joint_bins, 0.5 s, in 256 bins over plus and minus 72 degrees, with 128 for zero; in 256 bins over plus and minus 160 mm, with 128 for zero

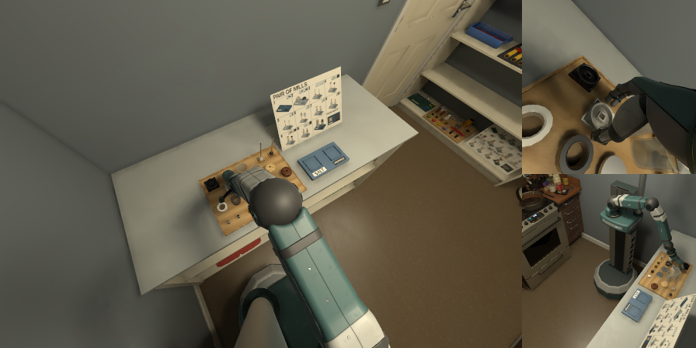R joints -91 66 85 -8 0, 28 641 35, 0 0 -100, -3 100 0, 63, tips 15 8 125, 24 85 125, 6 86 125. Torso joints 772. Base. Head 62 62. Camera -30 230 885, 22 42 -88, 88 -47 0

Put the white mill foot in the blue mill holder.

128 129 128 128 128 140 128 132 128 128 124 128 128 124 128 128 128 128 128 128 128
